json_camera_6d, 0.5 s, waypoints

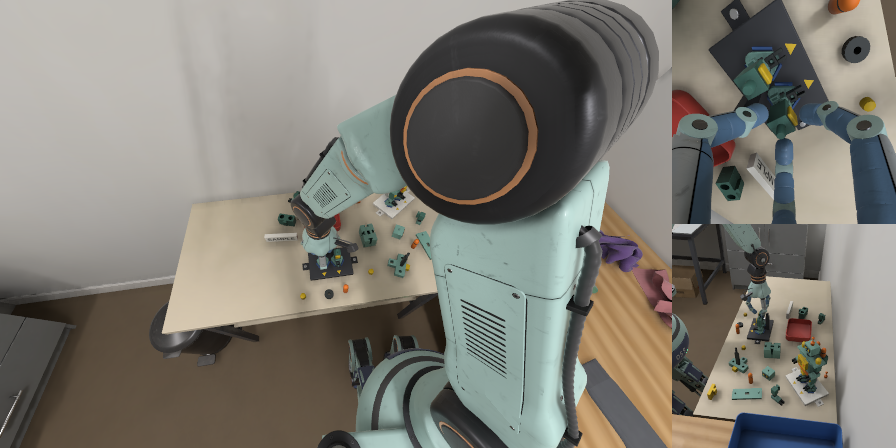R -41 90 668, 0 51 86, -78 54 -32, 33, tips 0 -25 146, 21 12 146, -21 13 147. Base. Camera 704, 0 -53 -85
{"arm": {"position": [-0.041, 0.090, 0.668], "rotation": [0.621, 0.672, -0.403, -0.784, 0.535, -0.316], "gripper": 0.033, "thumb": [0.000, -0.025, 0.146], "index": [0.021, 0.012, 0.146], "middle": [-0.021, 0.013, 0.147]}, "base": [0.000, 0.000, 0.000]}

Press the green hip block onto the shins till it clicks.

{"arm": {"position": [0.015, 0.048, 0.597], "rotation": [0.438, 0.768, -0.467, -0.899, 0.376, -0.224], "gripper": 0.033, "thumb": [0.000, -0.025, 0.146], "index": [0.021, 0.012, 0.147], "middle": [-0.022, 0.013, 0.147]}, "base": [0.000, 0.000, 0.000]}
